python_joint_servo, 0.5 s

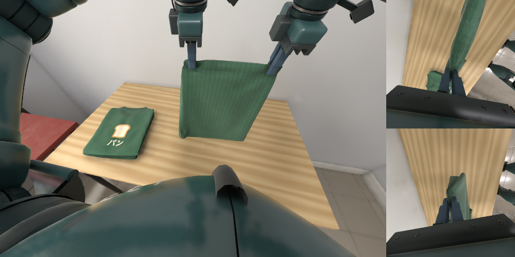R joints 108 32 -81 92 -84 100 -38, 498 -121 412, 22 4 -97, -96 -16 -23, 8. L joints 114 28 -86 94 101 -100 -13, 472 97 419, 22 3 -98, -96 -17 -22, 7. Torso joints 453. Base. Head 12 50. Camera 105 16 576, 63 13 -77, 21 -98 0
right.servo_j([1.888, 0.556, -1.408, 1.600, -1.465, 1.744, -0.667])
right.gripper.move(0.008)
left.servo_j([1.998, 0.485, -1.506, 1.638, 1.755, -1.746, -0.226])
left.gripper.move(0.007)
torso.move(0.453)
base.move(0.000, 0.000, 0.000)
head.move(0.210, 0.872)

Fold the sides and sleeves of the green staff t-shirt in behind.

right.servo_j([1.904, 0.538, -1.424, 1.655, -1.483, 1.750, -0.469])
right.gripper.move(0.007)
left.servo_j([1.985, 0.521, -1.514, 1.619, 1.720, -1.704, -0.423])
left.gripper.move(0.006)
torso.move(0.455)
head.move(0.208, 0.869)
